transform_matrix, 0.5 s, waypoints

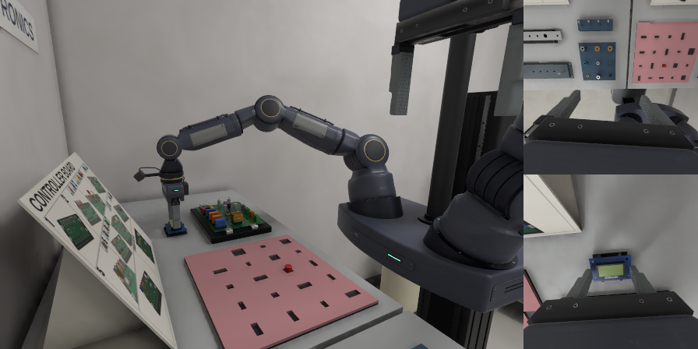R 653 -329 30, 0 0 -100, 10 -100 0, 69. L 392 289 358, 0 0 -100, 0 -100 0, 110. Base. Camera 686 510 347, -35 -91 -21, -94 35 1
right matrix: 0.995 0.098 0.000 0.653 0.098 -0.995 0.000 -0.329 0.000 0.000 -1.000 0.030; gripper: 0.069
left matrix: 1.000 0.000 -0.002 0.392 0.000 -1.000 0.000 0.289 -0.002 0.000 -1.000 0.358; gripper: 0.110
base: 0.000 0.000 0.000

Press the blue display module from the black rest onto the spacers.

right matrix: 0.995 0.100 0.001 0.653 0.100 -0.995 -0.002 -0.330 0.001 0.002 -1.000 0.019; gripper: 0.029
left matrix: 1.000 0.000 -0.001 0.392 0.000 -1.000 0.000 0.289 -0.001 0.000 -1.000 0.358
